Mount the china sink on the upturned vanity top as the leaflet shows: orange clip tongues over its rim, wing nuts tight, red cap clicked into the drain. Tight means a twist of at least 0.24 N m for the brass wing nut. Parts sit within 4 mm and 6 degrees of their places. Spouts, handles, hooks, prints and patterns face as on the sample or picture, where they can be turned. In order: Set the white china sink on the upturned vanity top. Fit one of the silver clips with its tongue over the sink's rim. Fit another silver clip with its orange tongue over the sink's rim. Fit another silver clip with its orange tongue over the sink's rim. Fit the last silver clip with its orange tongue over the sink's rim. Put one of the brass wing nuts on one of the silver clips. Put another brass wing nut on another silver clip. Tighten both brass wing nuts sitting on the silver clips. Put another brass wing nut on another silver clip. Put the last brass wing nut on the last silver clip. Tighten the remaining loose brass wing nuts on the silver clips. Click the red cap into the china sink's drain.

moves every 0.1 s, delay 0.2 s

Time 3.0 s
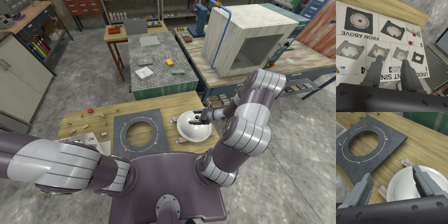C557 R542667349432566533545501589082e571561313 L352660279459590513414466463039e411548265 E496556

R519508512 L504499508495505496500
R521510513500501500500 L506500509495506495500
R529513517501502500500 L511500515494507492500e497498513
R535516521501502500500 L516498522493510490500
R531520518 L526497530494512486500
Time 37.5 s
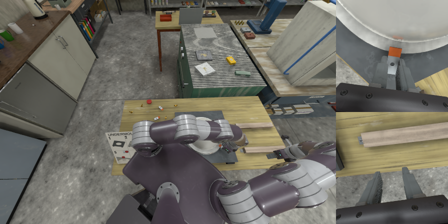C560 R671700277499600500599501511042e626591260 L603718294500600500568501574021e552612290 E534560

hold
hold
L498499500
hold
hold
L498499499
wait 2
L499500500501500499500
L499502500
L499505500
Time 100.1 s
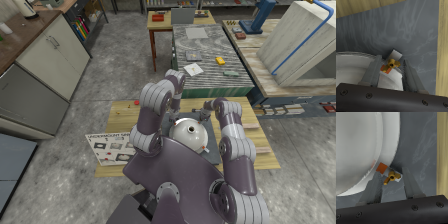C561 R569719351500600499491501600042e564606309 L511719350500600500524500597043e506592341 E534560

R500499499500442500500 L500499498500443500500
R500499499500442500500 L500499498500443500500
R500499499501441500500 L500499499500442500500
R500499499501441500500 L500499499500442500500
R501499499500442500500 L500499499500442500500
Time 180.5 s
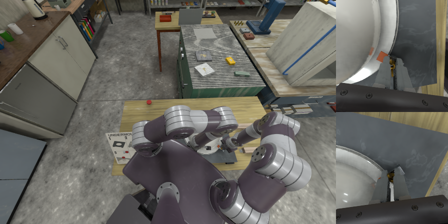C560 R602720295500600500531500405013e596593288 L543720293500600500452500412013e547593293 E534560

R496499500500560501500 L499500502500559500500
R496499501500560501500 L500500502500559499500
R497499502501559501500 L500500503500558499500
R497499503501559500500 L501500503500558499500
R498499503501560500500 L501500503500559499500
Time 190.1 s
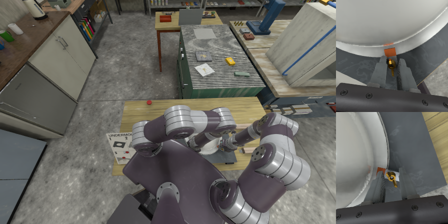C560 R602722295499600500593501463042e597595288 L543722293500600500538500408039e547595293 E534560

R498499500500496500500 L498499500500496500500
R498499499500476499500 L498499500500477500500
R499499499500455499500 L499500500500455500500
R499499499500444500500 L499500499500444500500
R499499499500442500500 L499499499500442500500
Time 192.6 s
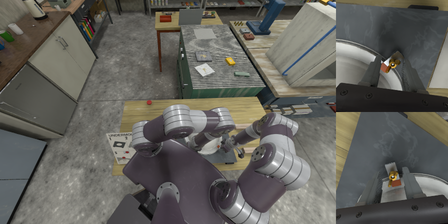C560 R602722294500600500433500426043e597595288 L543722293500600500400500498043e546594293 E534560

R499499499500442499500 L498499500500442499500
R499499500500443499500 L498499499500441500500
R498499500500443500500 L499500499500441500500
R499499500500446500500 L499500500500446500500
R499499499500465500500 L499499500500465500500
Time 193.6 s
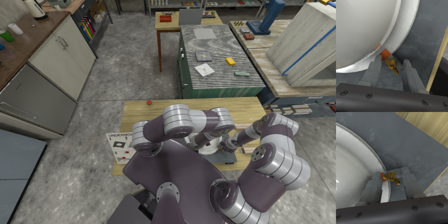C560 R602722294499600500566500425042e597595288 L543722293500600500492500400043e545594293 E534560

hold
hold
hold
R498499498500524500500 L498499500501524500500
R498499498500547500500 L498499500501547500500
R498499499500558500500 L498499501500558500500
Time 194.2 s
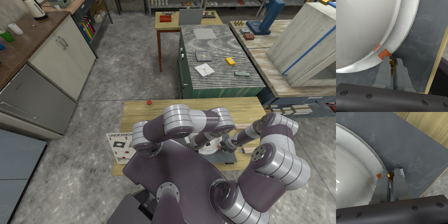C560 R602722295500600500567500425013e597595288 L543722293500600500492500400013e545594293 E534560

R498499499500559500500 L498499501500558500500
R497499500500559500500 L499499502500559500500
R497499500500559501500 L499499502500559500500
R497499501500559501500 L500499502500559499500
R498499502501559500500 L500499503500558499500
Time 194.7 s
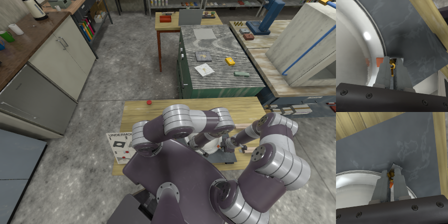C560 R602722295500600500479500402013e596595288 L543722293499600500415500448013e545594294 E534560

R498499502501558500500 L501499503500558499500
R498499503501558500500 L501499503500559499500
R499499503501559500500 L502499503500559499500
R499499504501559500500 L502499502500559499500
R500499504501558500500 L503499502500559499500
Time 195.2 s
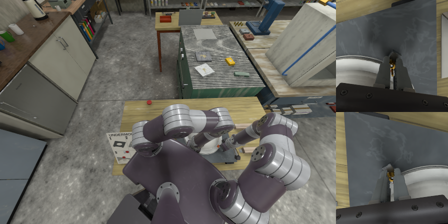C560 R602722294500600499405499470013e596595289 L542722293499600500412500548013e545594294 E534560

R501499504501558500500 L503500502500559499500e502500500
R501499504501559499500 L504500501500559499500
R502499504501559499500 L504500501500559499500
R502499503501559499500 L504500500500559499500
R503499503501558499500 L504500500500559499500
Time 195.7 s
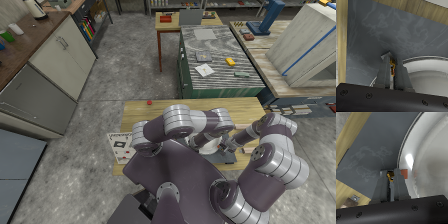C560 R602723294499600499426500567013e598596289 L543723293499600500497500600013e546595293 E534560

R503499502501559499500 L504500499499559499500
R504499502501559499500 L503500499499559500500
R504499501501558499500 L503500498500559500500
R504499500500558499500 L502500498500559499500
R503499500500559499500 L502500498499559500500
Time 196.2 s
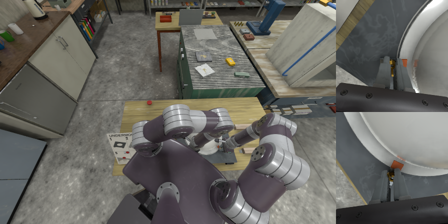C560 R602723294499600499521501598013e597596287 L543723293500600500585500552013e546595293 E534560

R503499499500559499500 L501500497500559500500
R503499499500559499500 L501500497500559500500
R502499498500559499500 L500500497500559500500
R502499498500559499500 L500500498499559500500
R501499498500555499530 L499500498499555500530
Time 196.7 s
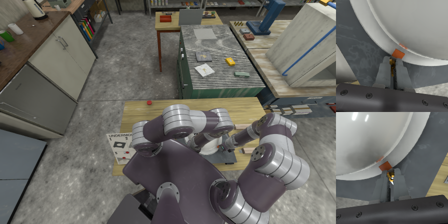C561 R602723294499600500595501531013e597596287 L543723293500600501588500452013e546595292 E534560

R500499497500535500500 L499500498500535500500
R500499498500514500500
L499499500500502500500
R499500500499496499500 L499499500500497500500
R498500500499478499500 L499499500500478500500
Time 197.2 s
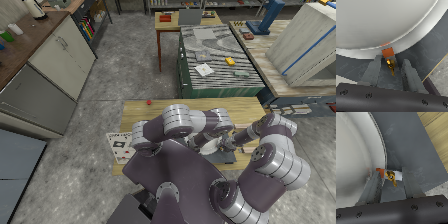C560 R602723294499600500591501459043e597596287 L543723293500600500534500406043e545595293 E534560

R498499499500458500500 L499499500500458500500
R499498499500447500500 L499499500500447500500
R499499499500445500500 L499499499500445500500
R498500499500446500500 L499500499500445500500
R499499500500446500500 L499500500500446500500
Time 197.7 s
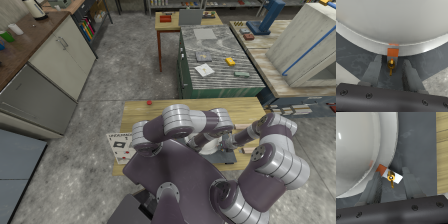C560 R602723294500600500600500497043e597596288 L543723293500600500567500426043e545595293 E534560

R499499500500446500500 L499499500500445500500
R498499499500446500500 L499499500500445500500
R499499499500446500500 L499499500500445500500
R499499499500446499500 L499499500500446500500
R498500499500446500500 L499499500500446500500
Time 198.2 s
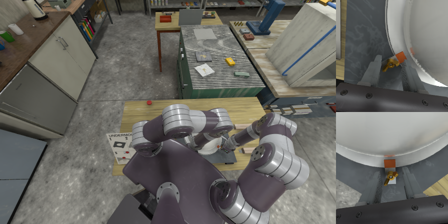C560 R602723294499600499549501587043e597596288 L543723293500600500597500524043e545595293 E534560

R498499500500446500500 L499500499500445500500
R499499500500446500500 L499500499500445500500
R499499500500446499500 L499499500500445500500
R499499499500446500500 L499499500500446500500
R498499499500450500500 L498499500500449500500
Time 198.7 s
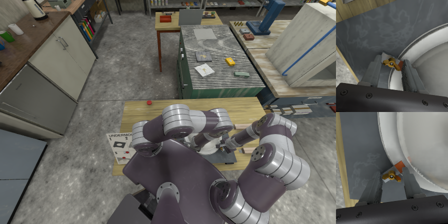C560 R602723294499600500455500589043e596596287 L543723293500600500534500594043e545595293 E534560

R499499499500468500500 L498500500500467500500
R499499500
Re505499507 L499499499
R499499500500501500460 L499499499500500500460
R499499499500500500460 L499499500500500500460
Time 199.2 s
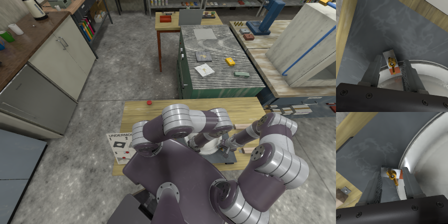C560 R602723294500600500409500541043e597596288 L543723293500600500466500594043e545595293 E534560

R499499499500500500465 L499500500500500499465
hold
hold
hold
hold
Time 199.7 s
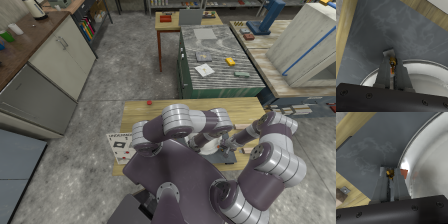C560 R602723294499600500409499541013e598596289 L544723293500600500466500594013e545595293 E534560

hold
R499499498500520500500 L498499499500504500500
R499499498500539500500 L498499499500508500500
R499499498500548500500 L498499499500510500500
R499499499500548500500 L498499499500511500500
R499499499500549500500 L498499499500511500500
R498499499500547500500 L498499499500511500500
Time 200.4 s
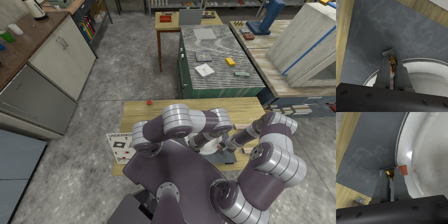C560 R602723294500600500428500569013e597596289 L543723293500600500473500596013e544595293 E534560

R498499499500540500500 L498499499500517500500
R498499500500531500500 L498499500500523500500
R498499500500523500500 L498499500501522500500
R498499500501516500500 L498499500501516500500e507500500
R498499501501509500500 L498499500501509500500
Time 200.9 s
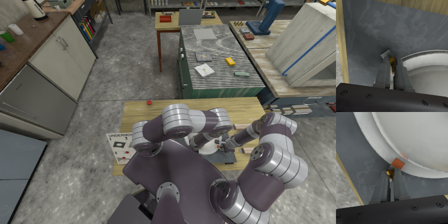C560 R602723294500600499502501600013e597596289 L543723293500600499501501600013e544595293 E534560

Re505500506
Re506500507 L498499500501502500500
Re506500506
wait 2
R498499501500506501500
R498499501500511501500
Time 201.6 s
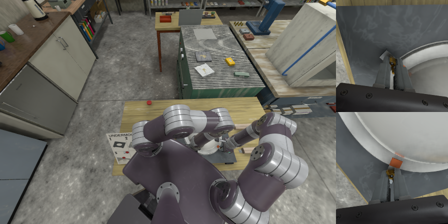C560 R601723294500600499517501599013e596596288 L543723293500600500515500599013e545595293 E534560

R498499501501509500500
hold
R498499501501502500500
hold
L498499500501503500500
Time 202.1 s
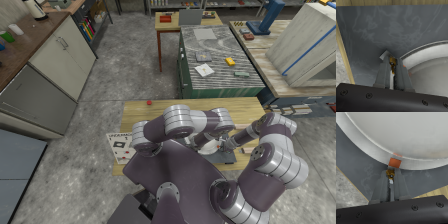C560 R601723294500600499526501597013e596596288 L543723293500600500515500599013e545595293 E534560

L498499500501510500500
L498499500501518500500
L498499500501515500500
hold
L499499501501503500500
hold
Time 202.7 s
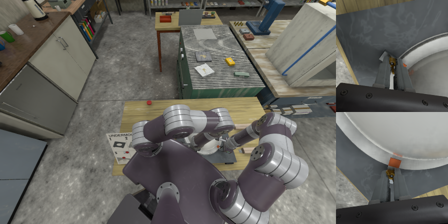C560 R601723294500600499527501596013e596596288 L543723293500600499530500595013e545595293 E534560

R498499500500500500500 L498499500500500500500
hold
hold
hold
R498499499500500500500 L498499500500500500500
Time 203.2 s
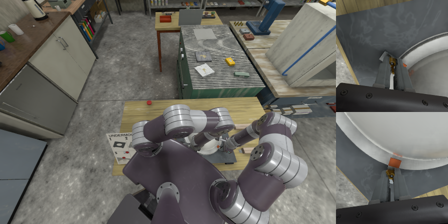C560 R601723294500600499526501596013e596596289 L543723293500600499530501595013e546595294 E534560

hold
hold
hold
R498499499500500500529 L498499500501501500529
hold
hold
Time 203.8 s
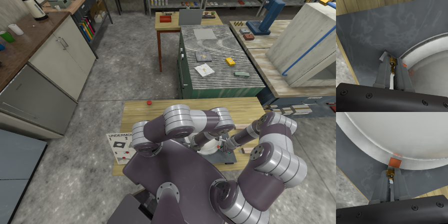C560 R602723294500600499526501597013e597596289 L543723293500600498529502596013e546595294 E534560

hold
hold
R500495501 L500500500501488499500
R499490501501501500500 L500500500502466499500
R501482501 L499499500501449500500
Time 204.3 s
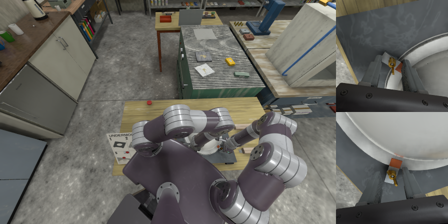C560 R602723294500600499526501596042e597596289 L543723293499600499530501595042e546595294 E534560

R505475500 L498499500500443500500
R510477500 L499499500500451500500
R514488500 L500499500500465500500
R517496500 L500499500500475500500
R518498500500500500500 L499500500500479500500
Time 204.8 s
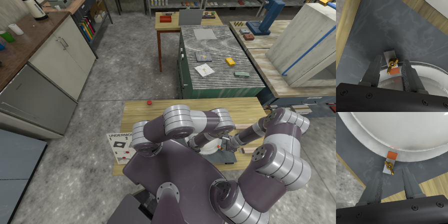C560 R605714295500600500527500596042e599587288 L543723293500600500454500589042e546596293 E534560

R517498499 L499500499500479500500
R519498499 L498499499500476499500
R531497500 L498499500500463499500
R544497501 L499499500500450500500
R552496501 L500499500500443500500
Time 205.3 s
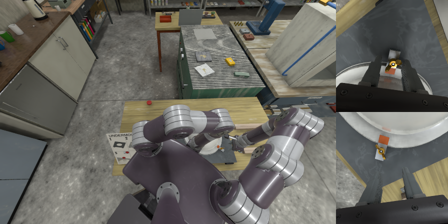C560 R614713295499600501527500596042e607586286 L543723293500600500421500561042e546595293 E534560

R552496501500500500500 L500499500500442500500
R552495501 L498500499500442500500
R550495501 L498500499500442499500
R548495502 L498499500500442499500
R542496502 L498499500500442500500
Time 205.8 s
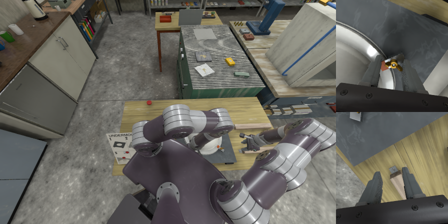C560 R640712296498600500527501596042e616591278 L543723293500600500405500469042e545595293 E534560

R531497501 L498500500500441500500
R519498501 L499498500500447500500
R508498500 L499492500501467500500
L498484500
R498499500500500500500 L498473499
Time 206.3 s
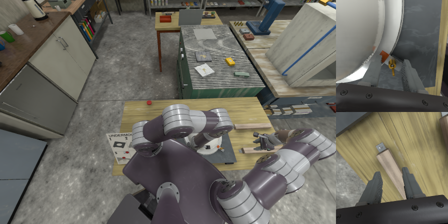C560 R658711296498600500527501596042e622599273 L543723293500600500469500405042e544595293 E534560

L498465503500499500500
L496467516500496500500
L493473530500492500500
L489480543500489500500
L485484549500487500500
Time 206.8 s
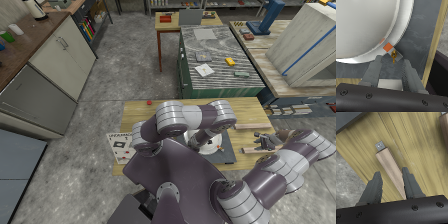C560 R660711297498600500527501596042e622600273 L543710296500600501490501401042e541582295 E534560

L481489551500486500500
L478492551500486500500
Re499501500 L476495550500486500500e479496546
Re499501500 L474496549501486500500e479498545
L472499548501486500500
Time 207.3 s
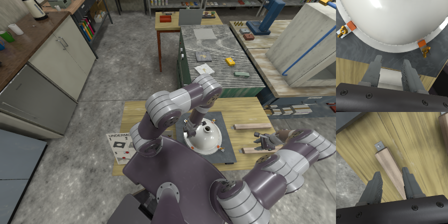C560 R660711296498600500527500596042e622600272 L536702320500600500513500401042e529574316 E534560

L471501548501486499530
Re500500500 L471503545502486498500e464507526
Re500501499 L471504542502487496500e457510513
R498498499 L469505542504487492500
L468505543507487490500
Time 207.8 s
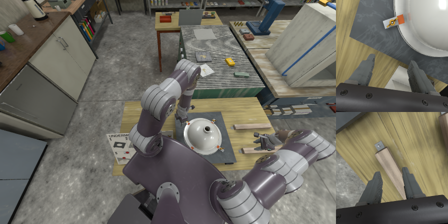C560 R660712296498600500527500596042e622600272 L524702343500600500535500406068e514575334 E534560

L468505543508487489500
L468506542508487488500
Re500502501 L468507541509487488500e463527491
Re500501500 L467508541511487489500e468526495
Re500501500 L465508540511487490500e471526499
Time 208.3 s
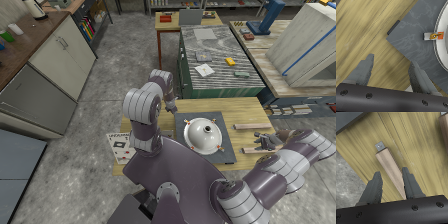C560 R660710296498600500527500596042e623599273 L508704367518598512558499418072e490585331 E534560

Re500501500 L464509539511488490500e472527502
Re500501501 L462509538512488490500e473527504
Re500501501 L460510537513488490500e472529505
Re500501500 L457511535514488490500e472530507
Re500501499 L456512533514489490500e471531509
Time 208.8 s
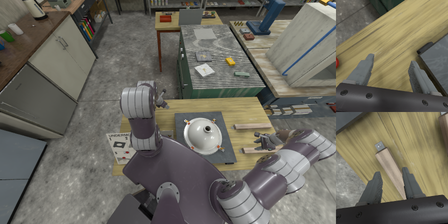C560 R660710296498600500527500596042e622599272 L491708387531589534574499433072e474598331 E534560

Re500501500 L454512531514491491500e469534509
L453513528514494492500
L453513524514497492500
L455513520513498492500
L465510514511499495500
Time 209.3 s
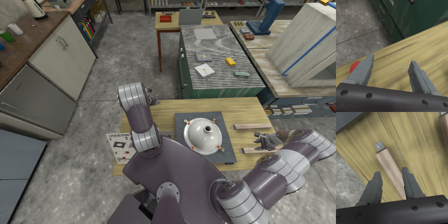C560 R660710296499600500527500596042e623599272 L469715404538572558584499446072e459614335 E534560

L477507508508499497500
L489503503
hold
L499499499
hold
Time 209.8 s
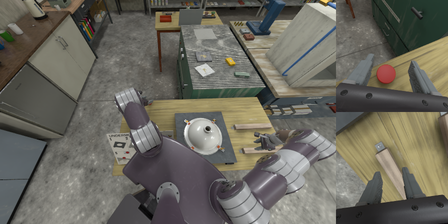C561 R660710296499600500527500596042e623599272 L455719411543558569585499447072e449630335 E534560

hold
hold
hold
R501499498
hold
hold
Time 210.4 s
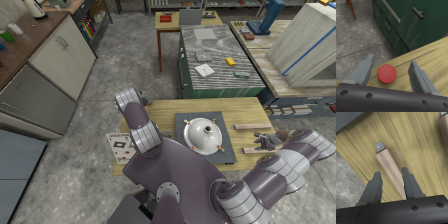C560 R660710296499600500527501596042e623599272 L454719411543558569585500447072e449630335 E534560

hold
L500502499
L500507500
L500513501
L500518502500499499500e498517506
L500520502
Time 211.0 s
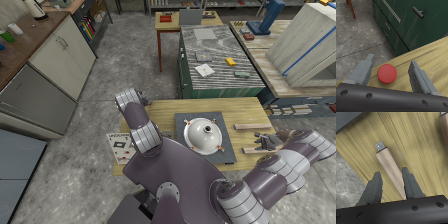C560 R660710296499600500527500596042e623600272 L454721411543558569585500447072e448631335 E534560

L500519501500499500500
R500498499 L500514501
L500512499
L500506499
hold
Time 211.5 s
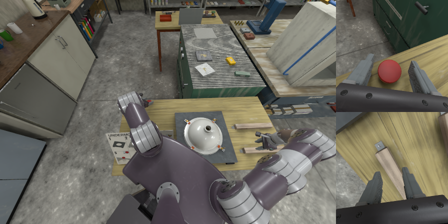C561 R660708296499600500527500596042e623597272 L454728412543558569585499448072e448638337 E534560

hold
hold
L500499499500500500460
L500499499500500500460
L500499499500500500460
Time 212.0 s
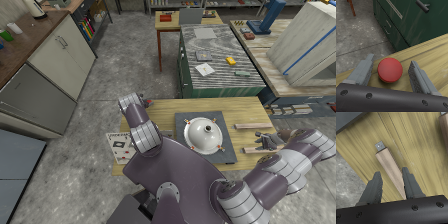C560 R660708296499600500527501596042e623598272 L454730413542558569586499448072e448640337 E534560

L500499499500500500490
L500499499500500500490
L500499498500500500490
hold
hold
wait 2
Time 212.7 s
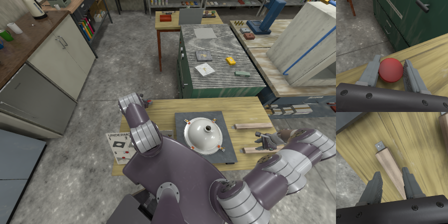C560 R660708296499600500527501596042e623598272 L454730412542558569586499448048e448640337 E534560

hold
L499492500
L501484499
L510475495500502500500
L521472488500505500500
L535473481500509500500
L546477475500512499500
L550479471500514499500
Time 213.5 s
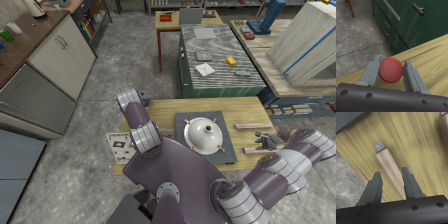C561 R660708296499600500527501596042e623598272 L457724411543559569585500447048e450630336 E534560

L550480469500514499500
L550480469500514499500
Re500501501 L550480468500514499500e519475498
Re500501501 L549480466500514499500e518473503
Re500501500 L547480465500514499500e518473505
